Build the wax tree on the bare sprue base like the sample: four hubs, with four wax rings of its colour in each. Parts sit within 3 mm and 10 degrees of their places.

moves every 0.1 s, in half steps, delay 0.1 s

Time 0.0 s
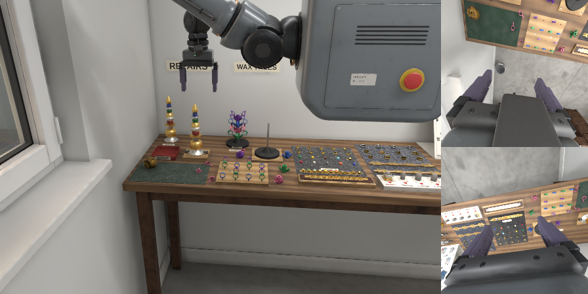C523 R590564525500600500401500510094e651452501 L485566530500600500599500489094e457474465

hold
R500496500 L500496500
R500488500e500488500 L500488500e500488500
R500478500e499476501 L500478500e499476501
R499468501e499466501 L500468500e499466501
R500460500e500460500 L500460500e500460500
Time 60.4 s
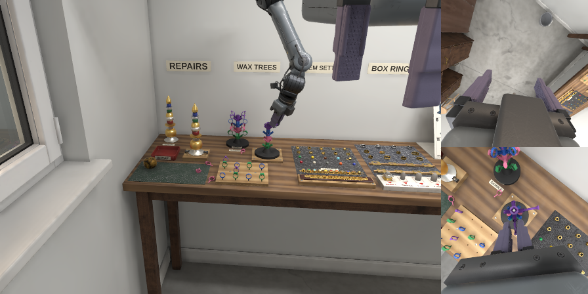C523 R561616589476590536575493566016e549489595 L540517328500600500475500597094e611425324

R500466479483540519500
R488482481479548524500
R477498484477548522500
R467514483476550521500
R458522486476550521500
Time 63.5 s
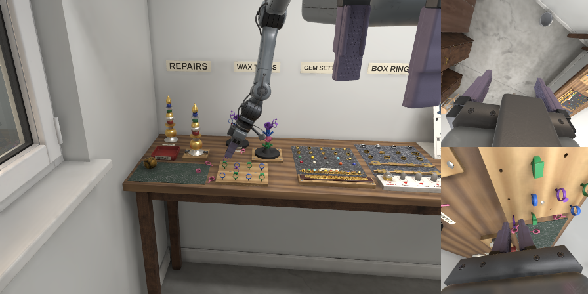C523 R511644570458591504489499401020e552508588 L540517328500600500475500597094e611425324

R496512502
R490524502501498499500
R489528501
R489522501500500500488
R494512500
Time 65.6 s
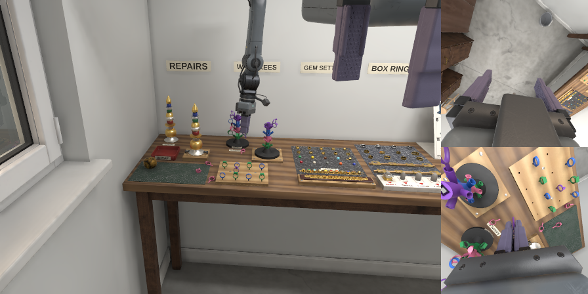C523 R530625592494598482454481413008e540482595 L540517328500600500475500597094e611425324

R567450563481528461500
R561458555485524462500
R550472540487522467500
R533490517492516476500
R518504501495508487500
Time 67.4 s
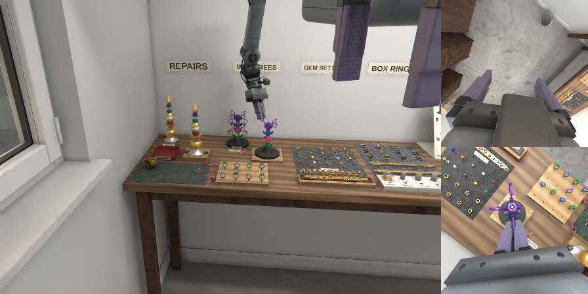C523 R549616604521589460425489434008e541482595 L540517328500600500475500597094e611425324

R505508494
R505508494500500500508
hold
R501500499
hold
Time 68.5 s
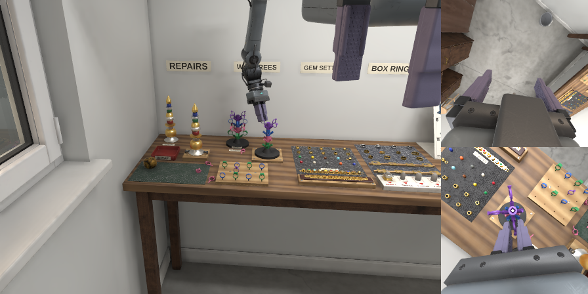C523 R550618603521589460425489434016e541483595 L540517328500600500475500597094e611425324

R485460505506490517500
R481470483510484525500
R474484452513480531500
R465498428514478535500
R466508412514478532500
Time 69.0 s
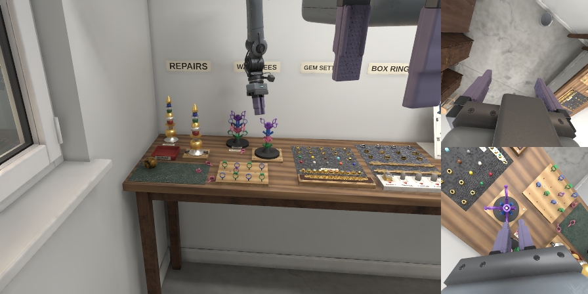C523 R545610600509595469437482425020e532471594 L540517329500600500475500597094e611425324

R469516409516480528500
R467522411515482525500
R467528411514482523500
R469532412515482522500
R470538416517482520500
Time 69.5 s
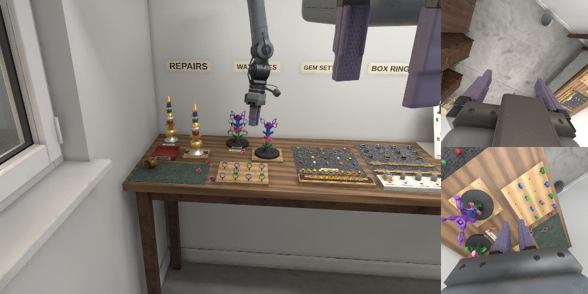C523 R536615575488598483458479412020e533472594 L540517328500600500475500597094e611425324

R471546419517484520500
R469554424517484520500
R473560432518482519500
R472566439519482520500e561608474
R474568452519484520500
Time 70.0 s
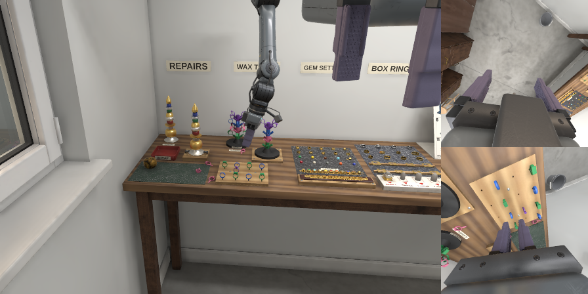C523 R528628554471596495476488404020e549494593 L540517328500600500475500597094e611425324

R476564467516484518500
R481548485513488512500
R486532495507494507500
R492516500503498503500
R496506502
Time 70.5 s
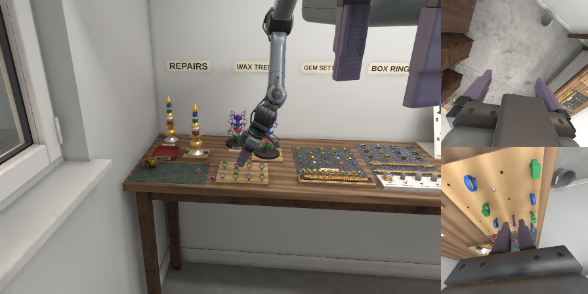C523 R522643546459591504489499401020e559515584 L541517328500600500475500597094e611425324

hold
hold
hold
R499502501
hold
R500500500
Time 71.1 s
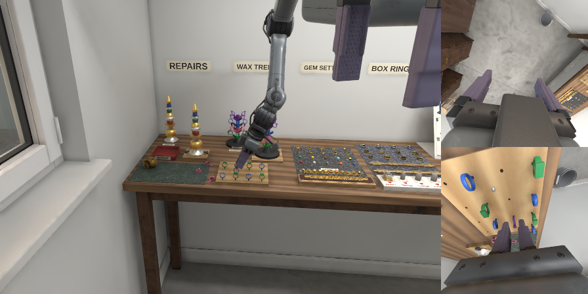C523 R521644546458591504489500401020e559516584 L541517328500600500475500597094e611425324

hold
hold
R496512502500500497500
R490524502501500493500
R486526501
R489520501501500499488
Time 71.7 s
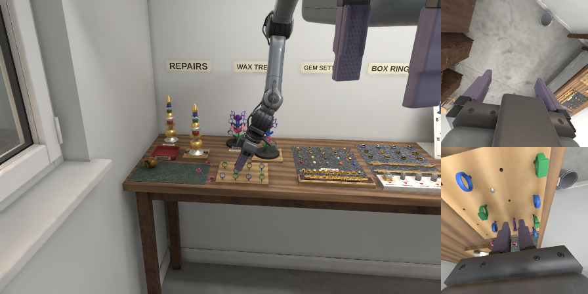C523 R519648547461592505489500401020e558517583 L540517328500600500475500597094e611425324

R497512500500500500500
hold
hold
hold
hold
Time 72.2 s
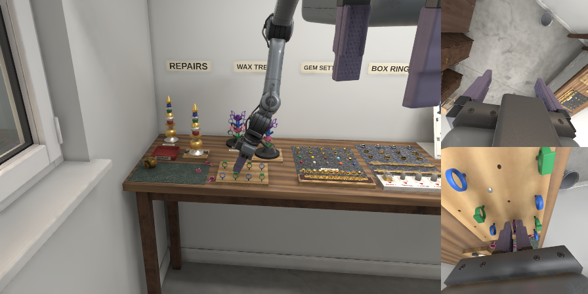C523 R519650547461592505489500401008e558520581 L540517328500600500475500597094e611425324

R500498500
R500486500
R501472501501498499500
R503458508507490490500
R509448517510480480500
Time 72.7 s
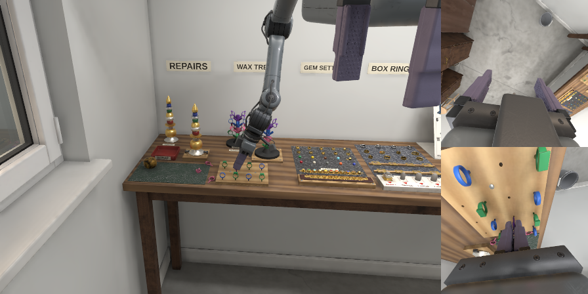C523 R519646547462593505491501400008e558517583 L541517328500600500475500597094e611425324

R520440537516472471500
R535438556518466462500
R543446572518462459500
R545454581515462460500
R548456581511462458500
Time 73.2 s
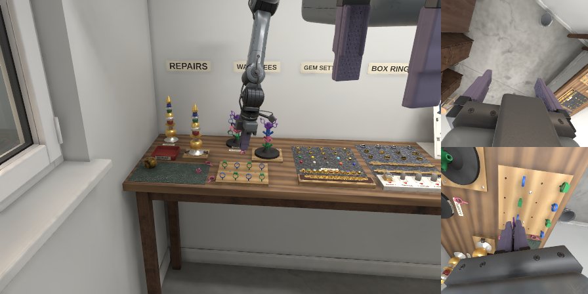C523 R527630561490599512523514404008e545497592 L540517328500600500475500597094e611425324

R546452580508462456500
R543444577505462456500
R542440573504464457500
R540452563502468459500
R539470552500472462500
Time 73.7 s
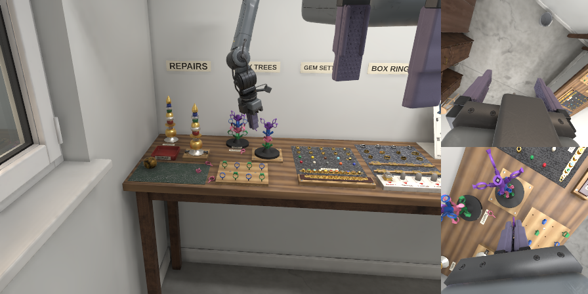C523 R539615581523595520559502419008e536480594 L540517329500600500475500597094e611425324

R530492535499480475500
R522508520499488486500
R516510509
R506506505
hold
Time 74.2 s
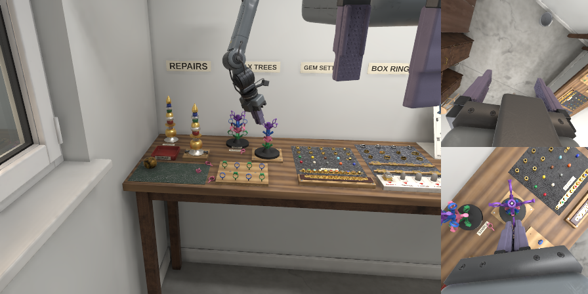C523 R546614588536590523569491428008e536481594 L541517328500600500475500597094e611425324

hold
hold
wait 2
R503504503503504497500
R505508507504506493500
R507508507503504494500
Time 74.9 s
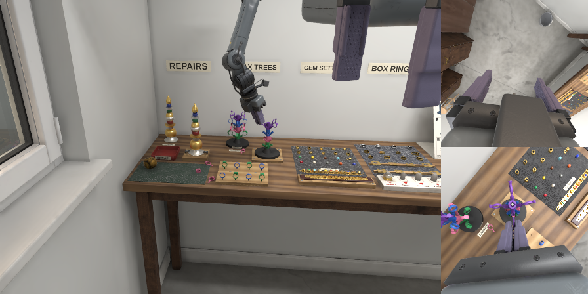C523 R546615589538590523567491426008e536482594 L540517328500600500475500597094e611425324

R506506505
R506506505
R507508504
R509508505
R506508505500500500508
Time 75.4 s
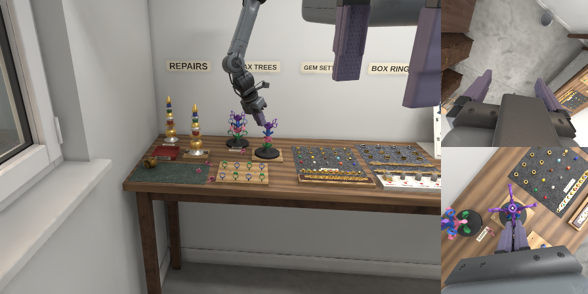C523 R548617590540589523566490426008e538485593 L540517328500600500475500597094e611425324

R504504504
R501500501
hold
hold
hold
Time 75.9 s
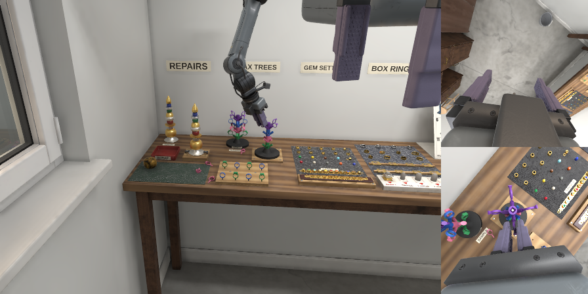C523 R549618591540589523566490426016e538486593 L540517328500600500475500597094e611425324

R491482495502502504500
R481466485502508510500
R467470470503518524500
R459486452500530538500
R451510434498536544500
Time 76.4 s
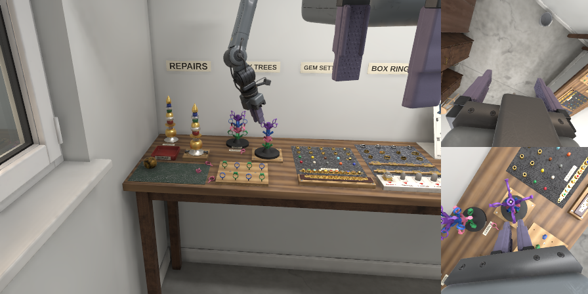C523 R543613586530593522559500419016e535478594 L540517329500600500475500597094e611425324

R448530426495538547500
R449548422494540548500
R451558426491540549500
R457570431485540546500
R463578442484540545500
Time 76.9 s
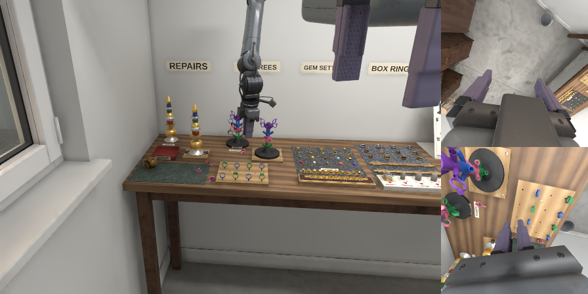C523 R529624566493599512521513403016e538483594 L540517328500600500475500597094e611425324

R467578456481538542500
R473572470482532538500
R480556487487520526500
R487538496492510515500
R490520502
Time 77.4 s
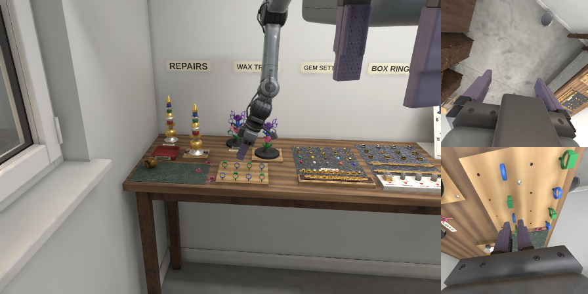C523 R522642558464593504491500400016e553507589 L541516328500600500475500597094e611425324

R497508500
hold
R500502500
hold
hold
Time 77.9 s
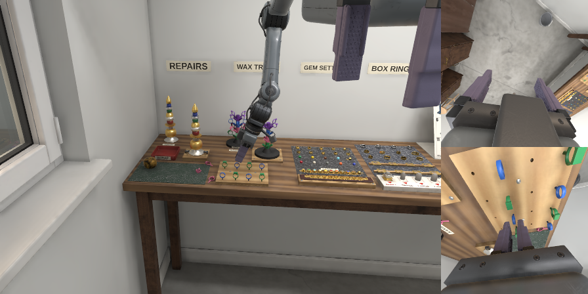C523 R521644558463593503490500401016e555510588 L540517328500600500475500597094e611425324

hold
R496514502500500497500
R490526502500500494500
R489526501e494518489
R492522500500500500491e494516489
R496514502500500500500e498510493
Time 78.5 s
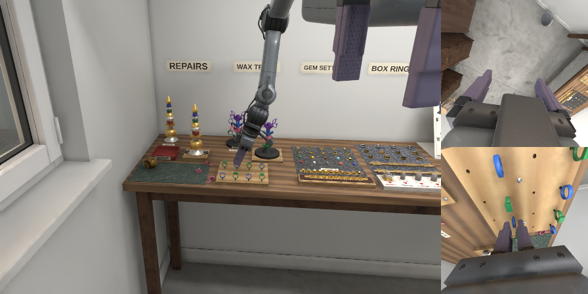C523 R519648558465594503490500401016e554513586 L540517328500600500475500597094e611425324

hold
hold
R501496499
R500486500
R502474504500500497500
